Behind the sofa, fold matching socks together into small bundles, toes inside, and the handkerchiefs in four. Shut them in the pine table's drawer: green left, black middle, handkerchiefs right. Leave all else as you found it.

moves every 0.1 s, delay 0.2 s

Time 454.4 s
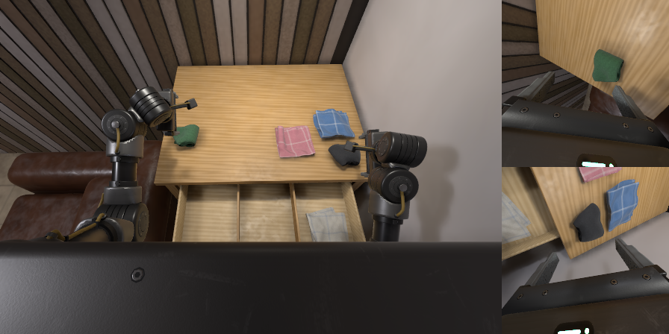C562 R590650345512588546496454589107e574641254 L436645378494580559499559419108e423631282 E500562

R502491522
R502496512
hold
R500499500
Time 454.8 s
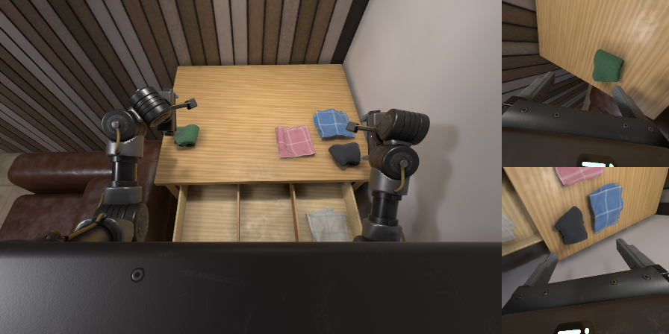C562 R591646355511588547495453588110e574638264 L436645378494580559499559419108e423631282 E500562

hold
hold
R500505502499500501500 L499504502498499499500
R501509503497500501500 L498509503495498498500
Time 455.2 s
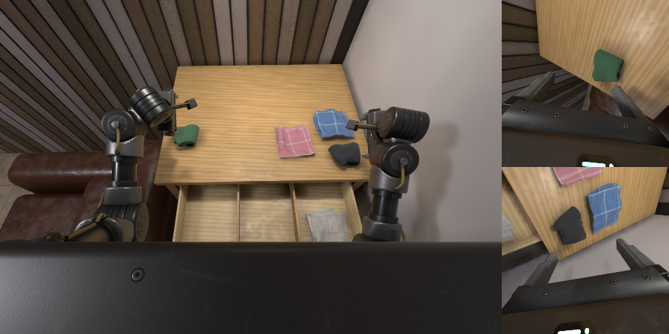C562 R591645355511587547495453588110e574638264 L436645378494580559499559419108e423631282 E500562

R502515506495501501500 L497516505492497497500
R502519507493501500500 L497520507490497496500
R502521508492501500500 L497522507489496496500
R501521507491501500500 L497522506488496496500
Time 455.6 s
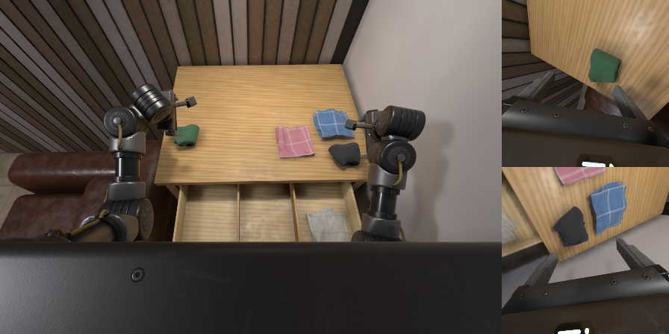C562 R592651357511590541497459591110e575638267 L435651380496586551505551414108e427630286 E500562

R501522506491500500500 L498522504488496496500
R500522505491500500500 L500521504488496497500
R500522505491500500500 L500521504488496498500
R500522504490501500500 L499521505488496498500
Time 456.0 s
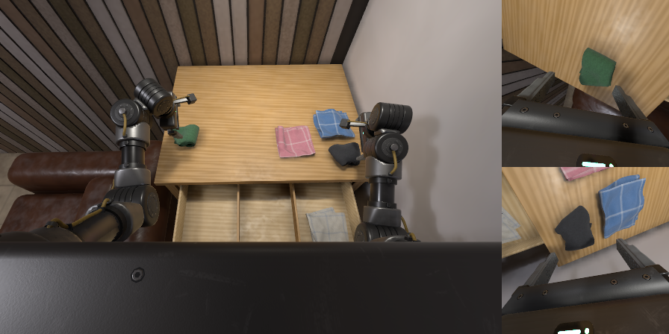C562 R592661360511595528497472596110e577636272 L434661383498594533513533406108e430626293 E500562

R500522504489501500500 L499521505488496498500
R499522504490501500500 L500521504488496498500
R499518503491500500500 L500517502490497499500
R500513501494500500500 L500512501493498499500
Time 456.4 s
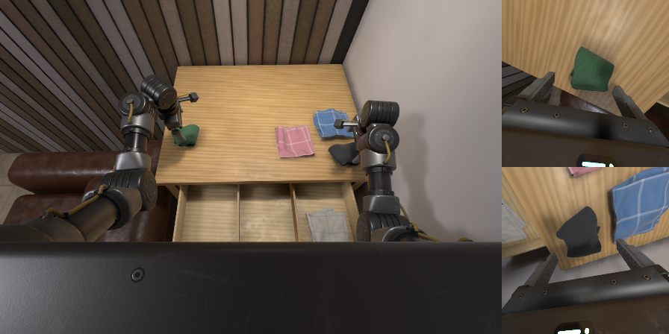C562 R592669361511598515498485599110e578633278 L434669384500598518518518403108e428619301 E500562

R500506500497500500500
L500501500
hold
hold
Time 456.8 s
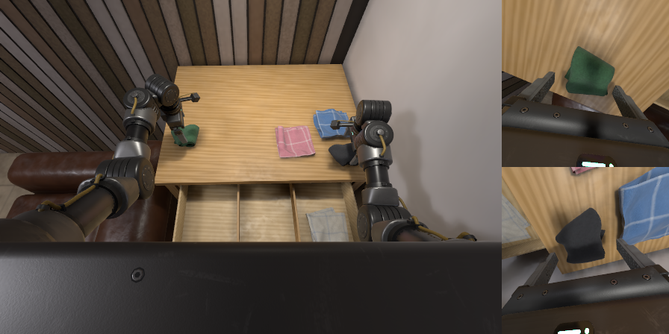C562 R592673362511599509498491600110e579632280 L434672384500599512520512403108e428616304 E500562

L500500500
hold
hold
R500500500
